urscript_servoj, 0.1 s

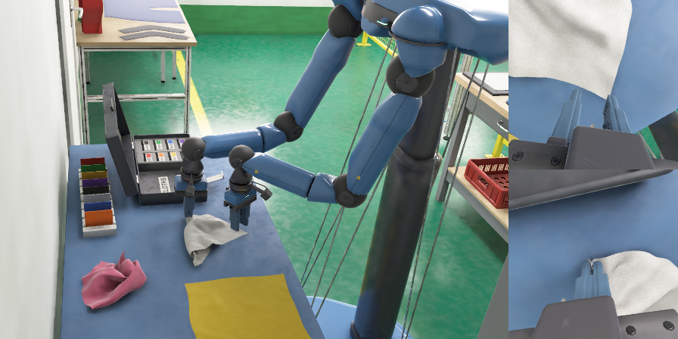R joints -13 20 71 -1 -89 103, 556 -109 28, 5 0 -100, -100 0 -5, 2. L joints -33 9 91 -1 -102 -21, 416 -1 48, -3 4 -100, -81 -59 0, 31. Torso joints 745. Base. Camera 792 1448 1102, -23 -83 -50, -97 23 8
servoj([-0.2241, 0.3496, 1.2444, -0.0102, -1.5453, 1.7963]) # right
rq_move(249) # right
servoj([-0.5820, 0.1484, 1.5864, -0.0175, -1.7810, -0.3616]) # left
rq_move(171) # left
set_torso([0.745])
set_base([0.000, 0.000, 0.0000])

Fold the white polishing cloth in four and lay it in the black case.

servoj([-0.2239, 0.3507, 1.2424, -0.0101, -1.5452, 1.7961]) # right
rq_move(246) # right
servoj([-0.5833, 0.1597, 1.5332, -0.0170, -1.7392, -0.3602]) # left
